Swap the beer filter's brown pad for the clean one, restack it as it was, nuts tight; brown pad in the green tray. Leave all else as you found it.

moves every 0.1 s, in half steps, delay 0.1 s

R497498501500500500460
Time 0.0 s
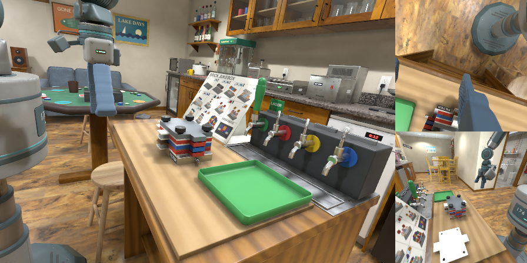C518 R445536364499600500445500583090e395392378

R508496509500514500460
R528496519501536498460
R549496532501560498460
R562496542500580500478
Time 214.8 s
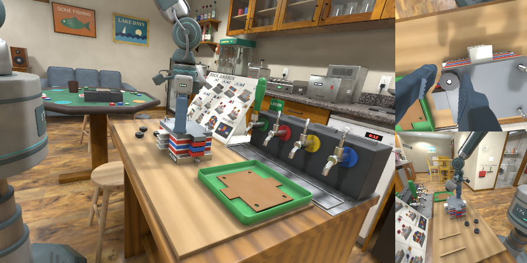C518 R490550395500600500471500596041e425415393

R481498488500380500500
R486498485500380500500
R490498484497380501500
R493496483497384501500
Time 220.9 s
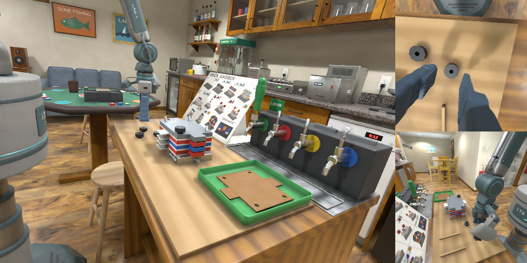C518 R448563454500600500469500595042e412412431

R496502499
R498498499500500500500
hold
R500506500
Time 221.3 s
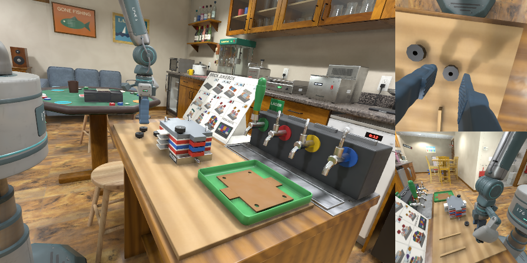C518 R448565454500600500466500594042e413414432

R499520497500502500500
R497530497
R497534497
R499526497
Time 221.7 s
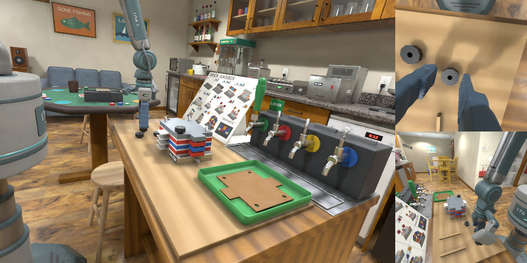C518 R448571453500600500467500594042e417419434

R502516494
R500506494
hold
hold
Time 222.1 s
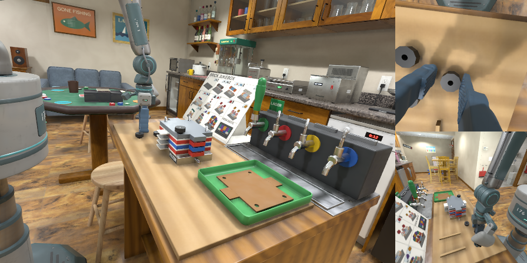C518 R448573453500600500467500594042e418420434

R500496500501500498460
hold
R499498497
hold
hold
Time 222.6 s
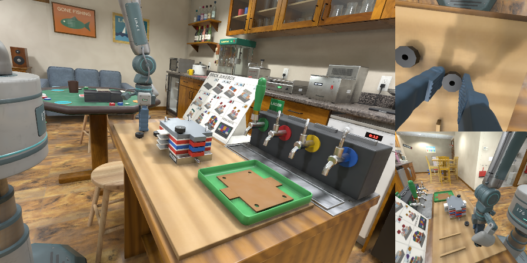C518 R448573453501600500467500594028e418420434

hold
R498484499500498500500
R496466499500488500500
R493430496500450500500
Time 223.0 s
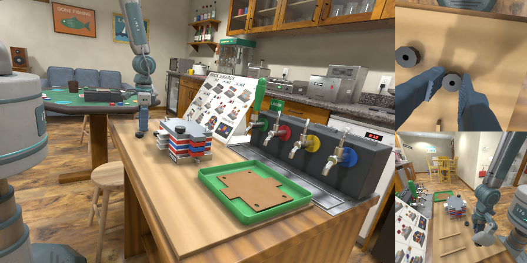C518 R448572453501600500466500594028e417419434

R488398492499410502500
R489384488499390502500
R495390484497386501500
R521412473498386499500
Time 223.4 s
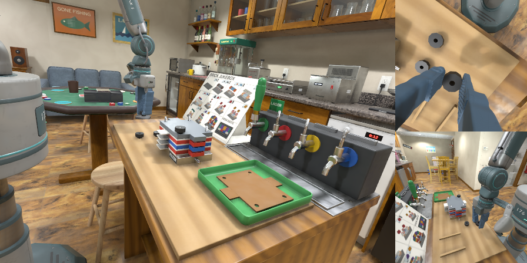C518 R446554451501600501421500561028e407406427

R548438460497386501500
R577468446497386501500
R597488438498386499500
R608498435498386499500
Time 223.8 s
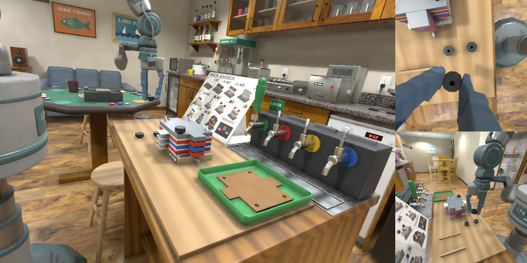C518 R456540444500600500402500480028e404400418

R612498436499386497500
R613498439499386497500
R611498445499390497500
R591498457499412497500
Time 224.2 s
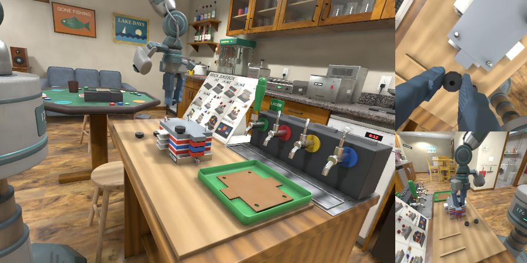C518 R483540429499600501459500409028e419410410

R561498471499438496500
R529498488499466496500
hold
hold
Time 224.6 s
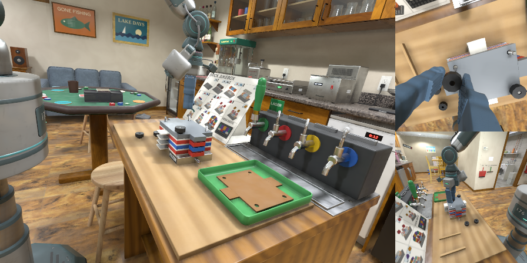C518 R495540423500600500497500400028e423414408

hold
R504508499
R510520501
R508526500
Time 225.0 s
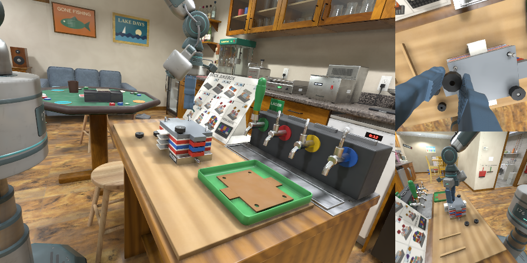C518 R495541423500600500497500400028e423415408

R502522501
R496516501
R496512501
R497514501
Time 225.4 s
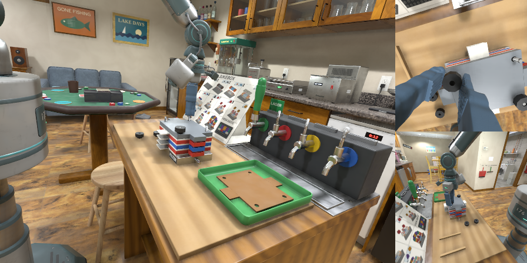C518 R496546424500600500497500400028e427418408

R497516501
R497514501
R496508501500508500500
R493502502501550498500
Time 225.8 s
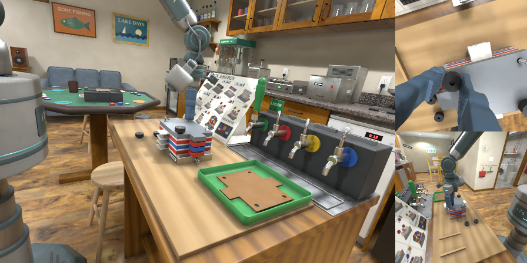C518 R496550424500600500496500400029e428420409

R486500504501594498500
R485500508503616499500
R484500510503620499500
R488500513503622499500
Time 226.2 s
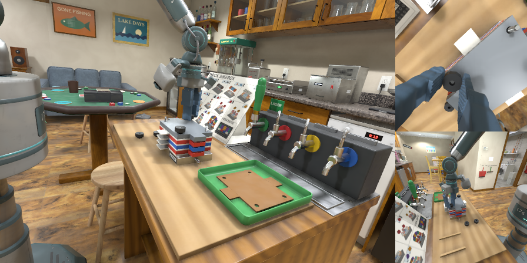C518 R494550424500600499443500418028e427419409

R490500514503622499500
R493500515503620499500
R495500515503620499500
R499500516503622499500
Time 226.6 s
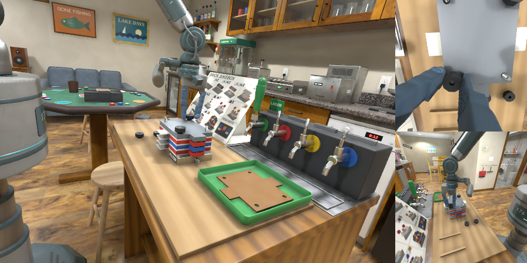C518 R493550427500600499400500493028e426419411

R502500515503622499500
R507500513503620499500
R507500511501620498500
R510500507501622498500
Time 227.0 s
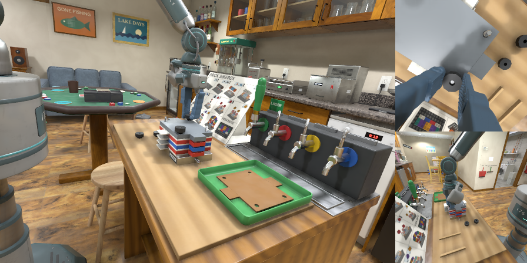C518 R494550430499600500432500574028e427420412

R511500505501622496500
R512500502501622498500
R513500500501622498500
R512500495501620498500
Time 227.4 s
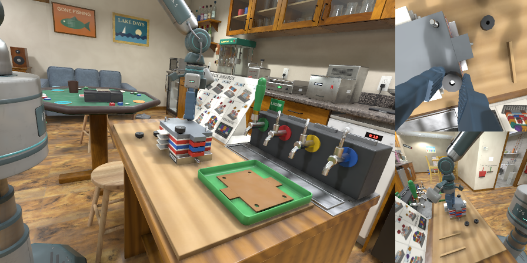C518 R497550431499600500516500599028e428422412

R511500493501620498500
R507500490501622498500
R506500487501622498500
R502500486501622498500
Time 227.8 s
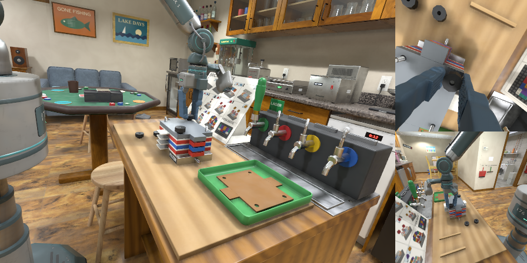C518 R499550429500600500587500550028e429423411

R498500485500622500500
R496498486500620500500
R491498487500620500500
R489498488500622500500
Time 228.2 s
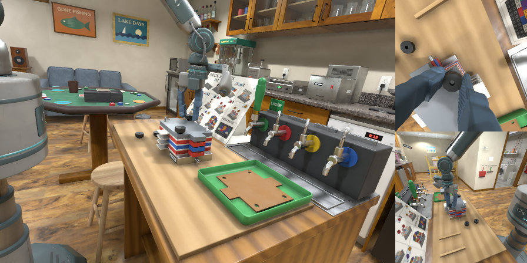C518 R500550426500600500593500463028e430423410

R488498490500612500500
R491496495500570500500
R494496498500526500500
hold
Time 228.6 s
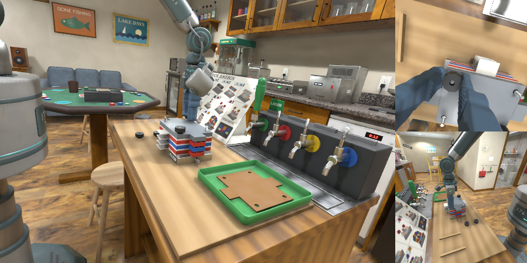C518 R498550424500600500543500410028e429421409

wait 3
R498496499
hold
hold
R498496499500500500513
hold
hold
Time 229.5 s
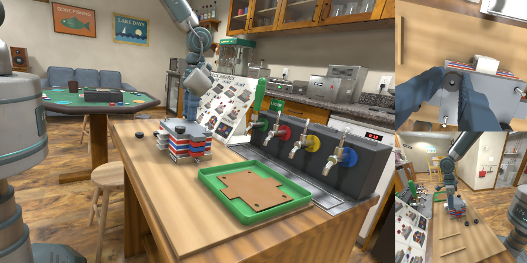C518 R498550424500600500541500409029e429421409

hold
R500496500500486500500
R503496497500464500500
R508496500500434500500
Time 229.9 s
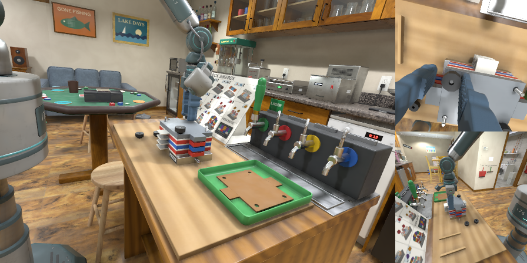C518 R498550424500600500545500411042e429421409

R510498509500404500500
R507498517500386500500
R503498518501380498500
R500496519501380498500
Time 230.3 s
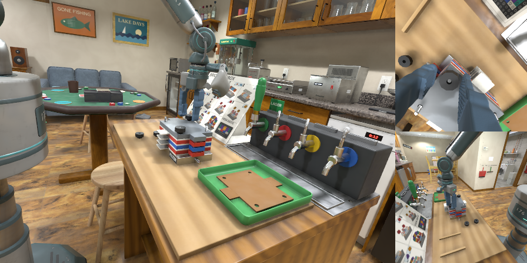C518 R501550425499600500590501456042e430423409

R498496518499380497500
R494496519499380497500
R488496517500380500500
R485496514500380500500
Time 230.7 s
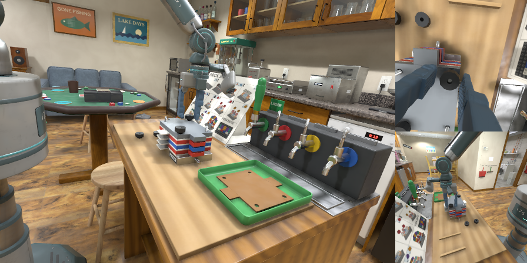C518 R501550429500600500590500543042e430423412

R482498511500380500500
R479498508500380500500
R477498506500380500500
R479496502500380500500
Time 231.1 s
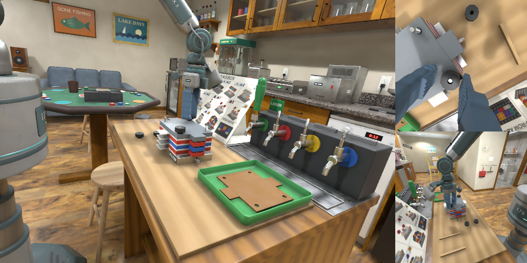C518 R497550432500600500512500599042e428421413

R478496495500380500500
R480496492500380500500
R483498488500382500500
R486498485498380499500
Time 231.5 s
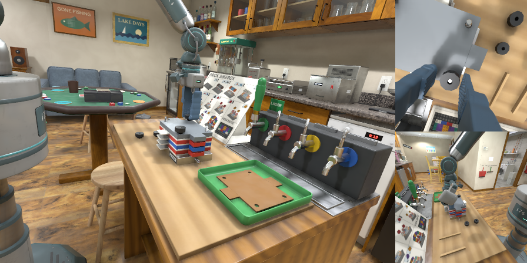C518 R493550431501600500438500579042e426419412

R489498482498380499500
R493496481497380501500
R498498480497380501500
R503498482500380500500
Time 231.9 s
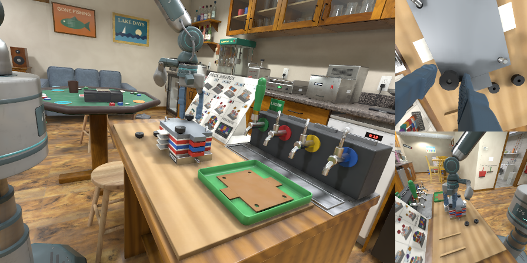C518 R491550427500600500400500501042e426418411

R505498483500380500500
R509496486498386499500
R510496488498396499500
R508498496498426499500
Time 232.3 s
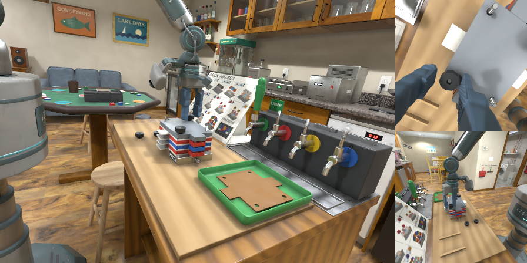C518 R494550423500600500443500418042e427419408

R505498504500464500500
R500496506500490500460
hold
R497498501
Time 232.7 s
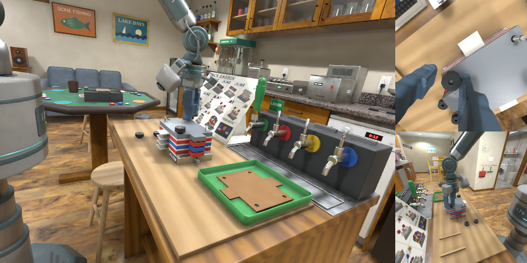C518 R495550423499600500466500406042e427420408

hold
hold
R496498499501502498500
R494498498501520498500
